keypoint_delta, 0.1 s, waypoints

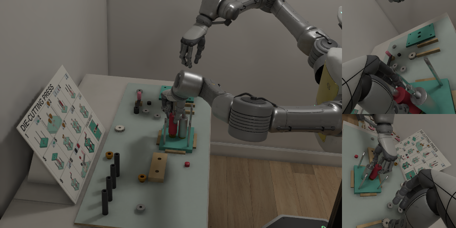R 123 726 1614, -1 100 0, -71 0 -71, 29, tips 15 28 135, 25 73 136, 7 74 135, -11 44 71. L 53 849 1397, -2 100 5, 42 5 -91, 23, tips 15 -30 134, 26 -71 135, 7 -69 134, -11 -46 60. Base. Camera 958, 3 51 86, 100 -5 0

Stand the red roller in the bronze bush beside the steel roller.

R500500499503500505496500498t499500500i501501500m500499500r500500500 L499500500496500512507502487t501475492i499513496m500511496r500501500 B499499500
